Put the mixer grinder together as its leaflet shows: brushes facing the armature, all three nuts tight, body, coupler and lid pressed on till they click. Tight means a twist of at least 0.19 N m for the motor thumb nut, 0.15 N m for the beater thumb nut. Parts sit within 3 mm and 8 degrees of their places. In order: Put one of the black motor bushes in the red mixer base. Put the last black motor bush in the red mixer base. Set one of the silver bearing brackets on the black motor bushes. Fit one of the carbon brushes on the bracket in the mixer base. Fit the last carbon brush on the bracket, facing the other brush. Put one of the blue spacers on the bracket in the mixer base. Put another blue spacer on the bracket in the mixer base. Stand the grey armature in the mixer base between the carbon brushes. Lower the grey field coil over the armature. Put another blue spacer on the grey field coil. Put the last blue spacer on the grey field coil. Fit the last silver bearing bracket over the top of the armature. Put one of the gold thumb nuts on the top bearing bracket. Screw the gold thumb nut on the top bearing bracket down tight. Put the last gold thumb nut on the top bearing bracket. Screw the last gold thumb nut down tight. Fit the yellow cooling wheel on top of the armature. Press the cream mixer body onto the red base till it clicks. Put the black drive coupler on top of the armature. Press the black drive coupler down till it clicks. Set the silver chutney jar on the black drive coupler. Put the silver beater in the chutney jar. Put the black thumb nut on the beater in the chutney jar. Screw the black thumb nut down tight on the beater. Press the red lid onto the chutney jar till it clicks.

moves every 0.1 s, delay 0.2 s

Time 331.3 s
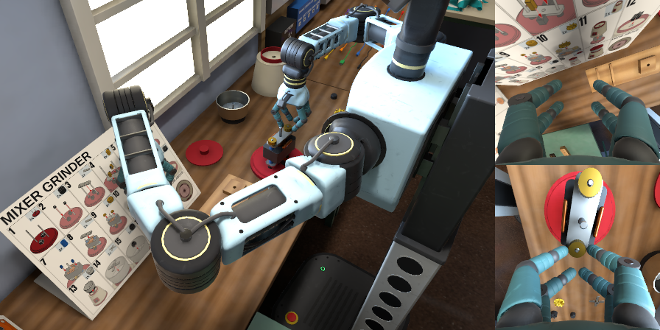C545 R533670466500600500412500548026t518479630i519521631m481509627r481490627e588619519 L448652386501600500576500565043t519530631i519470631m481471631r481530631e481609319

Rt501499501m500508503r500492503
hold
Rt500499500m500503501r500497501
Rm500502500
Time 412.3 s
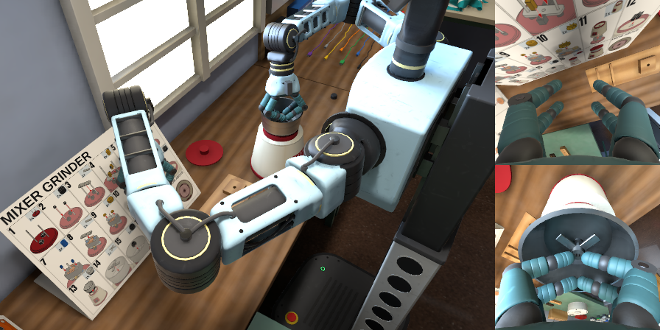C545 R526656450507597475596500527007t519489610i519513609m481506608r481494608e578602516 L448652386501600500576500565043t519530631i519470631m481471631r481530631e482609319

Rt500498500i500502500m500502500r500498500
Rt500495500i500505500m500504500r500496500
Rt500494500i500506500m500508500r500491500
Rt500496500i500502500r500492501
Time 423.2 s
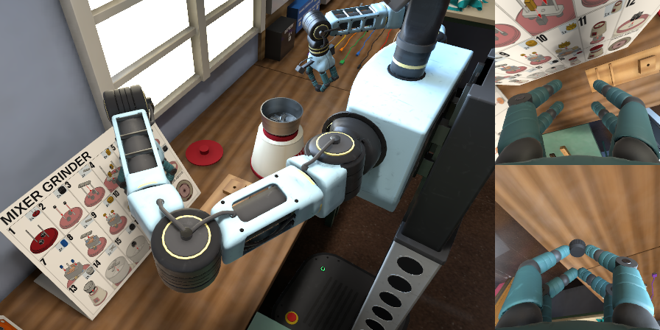C545 R563667514524596517443500582018t518483630i519517630m481507627r481493626e625612520 L448652386501600499576500565043t519530631i519470631m481471631r481530631e481609319

R464466450499474500500e443475502 Le500500501
R466466449499474500500e443462497
R467466448499474500500e444454491
R468467447500474500500e446447484
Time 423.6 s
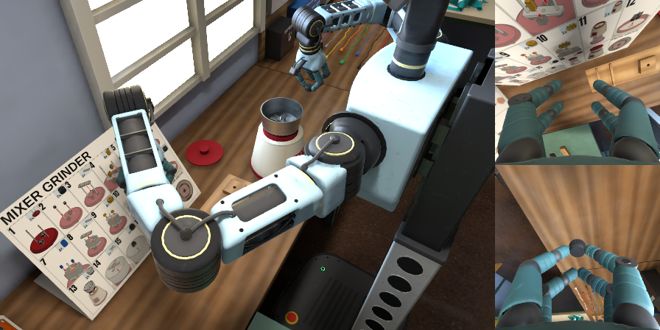C545 R551656499518596523422500563018t518483630i519517630m481507627r481493626e608608523 L448652386501600500576500565043t519530631i519470631m481471631r481530631e481609319

R468468447500474500500e449446478
R469473446500474500500e450454474
R469478447499474500500e451468472
R471488448499475500500e453480472
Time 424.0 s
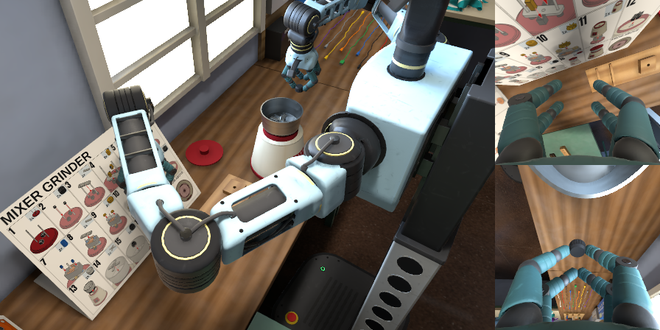C545 R540646483511595528408500538018t518483630i519517630m481507627r481493626e591593519 L448652386501600500576500565043t519530631i519470631m481471631r481530631e482609319

R473497452499477500500
R478506460499481500500
R483511470499486500500
R490513481499491501500
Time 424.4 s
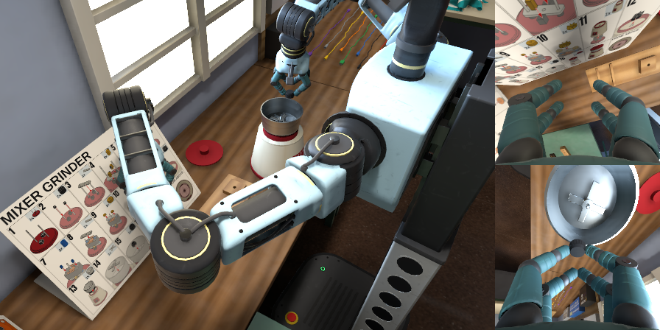C545 R530640467504595530401500512018t518483630i519517630m481507627r481493626e576584510 L448652386501600500576500565043t519530631i519470631m481471631r481530631e482609319

R495512490499495501500
R499509496
hold
hold
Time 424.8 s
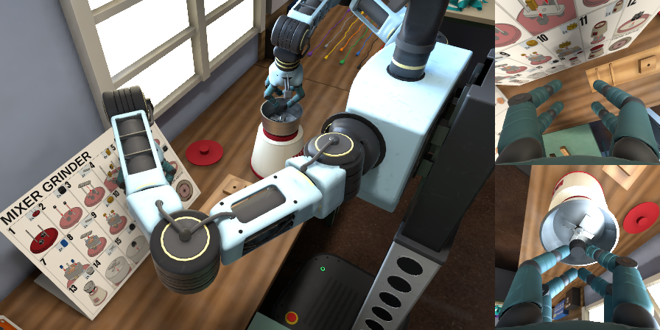C545 R525644459500595530400500499018t518483630i519517630m481507627r481493626e568585506 L448652386501600500576500565043t519530631i519470631m481471631r481530631e482609319

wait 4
R502499501
hold
hold
hold
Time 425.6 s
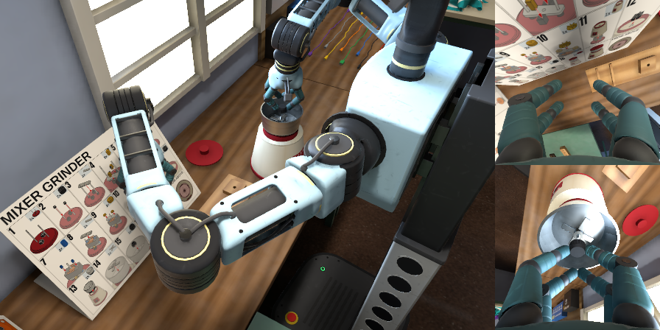C545 R525645459500596529400500499018t518483630i519517630m481507627r481493626e568586506 L448652386501600500576500565043t519530631i519470631m481471631r481530631e482609319

hold
R501501500
R501502500
R501504500
R501505500
R501507500
R501507500t500508498i500484494m500497499
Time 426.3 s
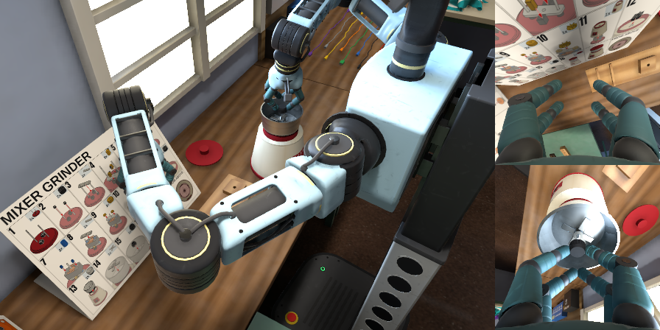C545 R525646459500596529400500499018t518483630i519517630m481507627r481493626e568586506 L448652386501600500576500565043t519530631i519470631m481471631r481530631e482609319

R501507500
R501507500
R501507500
R501507501
